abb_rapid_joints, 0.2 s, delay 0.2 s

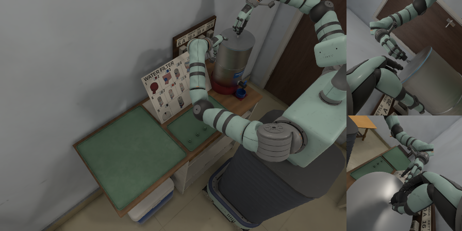R joints 92 66 -70 75 159 -94 -28, 524 -216 1208, 0 0 -100, 7 100 0, 25, tips 13 18 105, 17 56 105, 4 56 105. L joints 66 15 -26 69 116 -74 -26, 535 -100 1154, 2 -58 -82, -3 82 -58, 60, tips 12 11 103, 13 -88 104, 6 -36 62. Torso joints 323. Base. Camera 31 680 1870, 41 -37 -83, -67 -75 0
T_ROB_R: MoveAbsJ [92.4,66.3,-70.2,75.4,158.8,-94.3,-27.6], vmax, fine, tool0;
T_ROB_R: g_MoveTo 25.0;
T_ROB_R: Set_thumb [12.6,18.4,104.9];
T_ROB_R: Set_index [17.4,56.1,105.3];
T_ROB_R: Set_middle [3.8,55.9,104.7];
T_ROB_L: MoveAbsJ [66.1,15.0,-26.3,69.2,115.7,-74.0,-26.3], vmax, fine, tool0;
T_ROB_L: g_MoveTo 60.3;
T_ROB_L: Set_thumb [12.4,10.7,103.2];
T_ROB_L: Set_index [13.1,-88.3,104.1];
T_ROB_L: Set_middle [5.5,-36.2,61.8];
Set_torso [322.8];
Set_base [0.0,0.0,0.0];

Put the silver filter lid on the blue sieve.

T_ROB_R: MoveAbsJ [90.8,65.4,-68.3,74.5,158.8,-96.3,-26.1], vmax, fine, tool0;
T_ROB_R: g_MoveTo 10.0;
T_ROB_R: Set_thumb [13.7,30.8,102.6];
T_ROB_R: Set_index [16.9,48.9,103.3];
T_ROB_R: Set_middle [4.0,51.9,103.2];
T_ROB_L: MoveAbsJ [65.4,14.7,-26.6,69.2,115.0,-73.7,-27.1], vmax, fine, tool0;
T_ROB_L: g_MoveTo 60.6;
T_ROB_L: Set_thumb [12.0,11.0,103.1];
T_ROB_L: Set_index [12.8,-88.7,103.9];
T_ROB_L: Set_middle [5.6,-36.3,61.4];
Set_base [0.0,-0.2,0.0];
